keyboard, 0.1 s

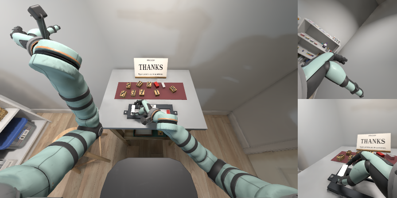R -73 454 246, -78 62 8, 1 -13 99, 22, tips 13 15 105, 13 62 105, 6 38 52. L -334 131 343, -21 3 98, 98 0 21, 81, tips 13 10 103, 18 -89 104, 3 -89 105. Base. Head 0 45. Camera 500, 0 83 56, 100 0 0

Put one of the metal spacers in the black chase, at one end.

R> a2 f4 s1 j1 x15
